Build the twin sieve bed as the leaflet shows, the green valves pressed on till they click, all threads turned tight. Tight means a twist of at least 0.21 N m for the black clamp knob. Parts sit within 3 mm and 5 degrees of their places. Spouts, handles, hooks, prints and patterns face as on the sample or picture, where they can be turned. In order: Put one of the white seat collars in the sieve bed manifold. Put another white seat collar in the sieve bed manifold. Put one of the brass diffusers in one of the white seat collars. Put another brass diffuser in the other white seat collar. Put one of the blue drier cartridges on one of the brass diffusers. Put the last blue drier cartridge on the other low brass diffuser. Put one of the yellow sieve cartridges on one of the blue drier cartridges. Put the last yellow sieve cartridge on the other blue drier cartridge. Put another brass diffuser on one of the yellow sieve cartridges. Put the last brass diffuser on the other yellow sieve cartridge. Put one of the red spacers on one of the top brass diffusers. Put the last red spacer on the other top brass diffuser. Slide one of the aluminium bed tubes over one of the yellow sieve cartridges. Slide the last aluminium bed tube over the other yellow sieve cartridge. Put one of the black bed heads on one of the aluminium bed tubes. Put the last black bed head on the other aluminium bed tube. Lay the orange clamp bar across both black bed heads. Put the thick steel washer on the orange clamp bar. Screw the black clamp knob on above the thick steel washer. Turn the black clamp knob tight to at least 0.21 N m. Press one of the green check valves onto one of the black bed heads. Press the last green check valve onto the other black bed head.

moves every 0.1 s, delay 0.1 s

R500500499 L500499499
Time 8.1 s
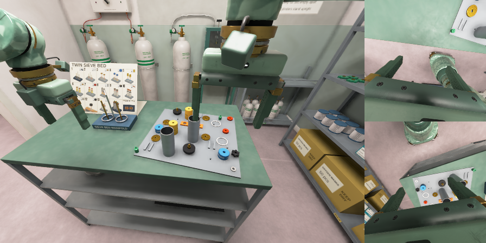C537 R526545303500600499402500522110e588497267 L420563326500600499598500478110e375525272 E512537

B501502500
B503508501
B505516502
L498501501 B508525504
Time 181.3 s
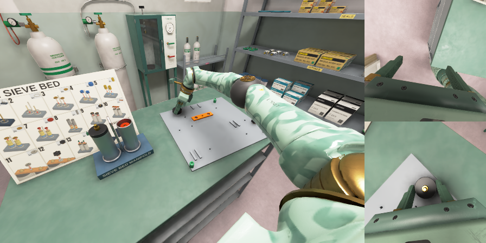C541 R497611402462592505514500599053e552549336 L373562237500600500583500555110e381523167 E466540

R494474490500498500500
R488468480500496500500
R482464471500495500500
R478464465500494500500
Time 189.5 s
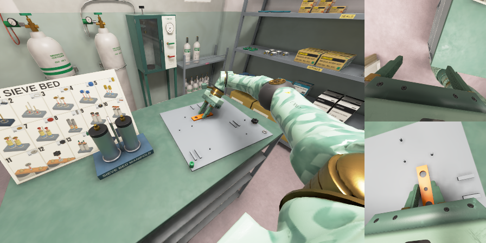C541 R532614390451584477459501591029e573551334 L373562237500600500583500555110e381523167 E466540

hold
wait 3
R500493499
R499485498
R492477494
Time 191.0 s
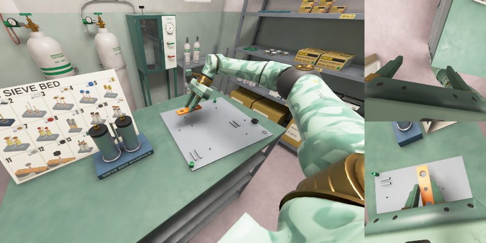C541 R508590372452584475455501589029e581538331 L373562237500600499583500555110e381523167 E466540

R464470471500498500500e488486503
R464471471499498500500e486489503
R463471471499497501500e483487503
R462472471e481488503
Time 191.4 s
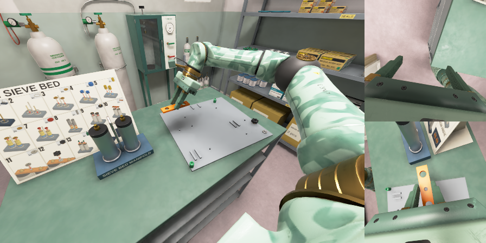C541 R492578361453584474453501588029e575532333 L373562237500600499583500555110e381523167 E466540

R462473470500498500500
R461476470500498500500
R460478471500497500500
R459480471
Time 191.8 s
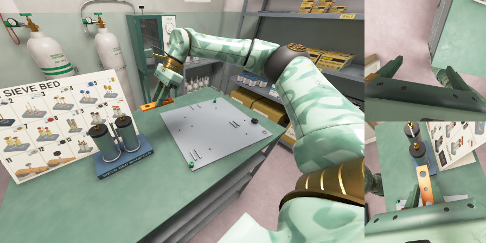C541 R476568349454584472450501586029e564527334 L373562237500600499583500555110e381523167 E466540

R458483471500498501500
R457488470500498501500
R457493471500498501500
R459497474500498501500
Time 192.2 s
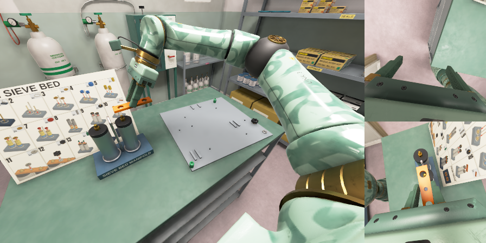C541 R458561337455584471447501585029e549524334 L373562237500600499583500555110e381523167 E466540

R466500478
R477504485500499500500
R488506492
R496504497
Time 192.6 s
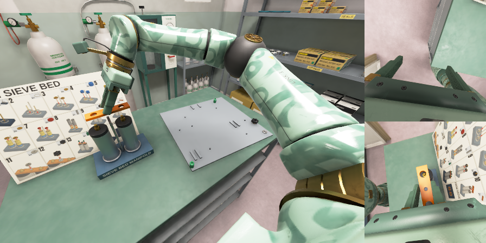C541 R445562330455584470445501584029e539524333 L373563237500600500583500555110e381523167 E466540

hold
hold
hold
hold
R500504500
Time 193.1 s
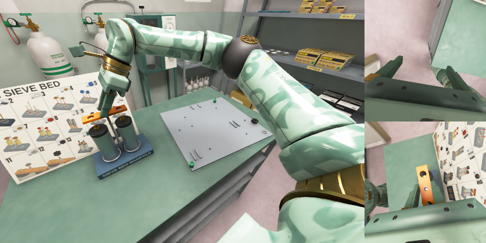C541 R444563329455584470445501584029e539525333 L373563237500600500583500555110e381523167 E466540

R501507500e502499500
R501508500e501502501
R501506500e501503501
R500505499e499504501
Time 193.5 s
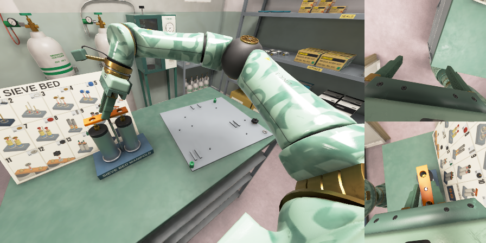C541 R444566329455584470445501584029e539525333 L374562237501600500583500555110e381523167 E466540

hold
hold
hold
R501503500500500501500
